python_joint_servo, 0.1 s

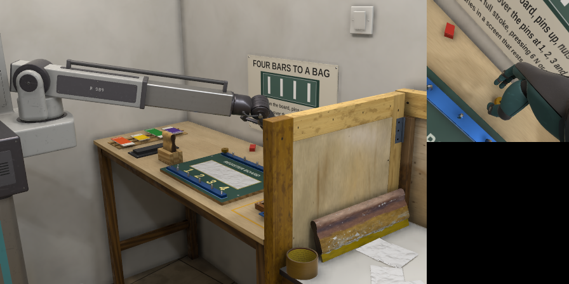R joints 30 79 269 29 -53 -53, 792 -333 61, 0 0 -100, 98 19 0, 45, tips 15 18 122, 23 77 123, 6 78 123, -9 31 78, -18 32 70. Torso joints 704. Base. Camera -360 -1633 645, 53 79 -29, 82 -57 -4
arm.servo_j([0.525, 1.379, 0.269, 0.513, -0.931, -0.928])
arm.gripper.move(0.045)
arm.move_thumb(0.015, 0.018, 0.122)
arm.move_index(0.023, 0.077, 0.123)
arm.move_middle(0.006, 0.078, 0.123)
arm.move_ring(-0.009, 0.031, 0.078)
arm.move_little(-0.018, 0.032, 0.070)
torso.move(0.704)
base.move(0.000, 0.000, 0.000)

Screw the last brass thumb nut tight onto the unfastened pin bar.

arm.servo_j([0.570, 1.388, 0.307, 0.550, -0.988, -1.022])
arm.move_index(0.023, 0.077, 0.122)
arm.move_middle(0.007, 0.078, 0.123)
arm.move_little(-0.018, 0.033, 0.071)
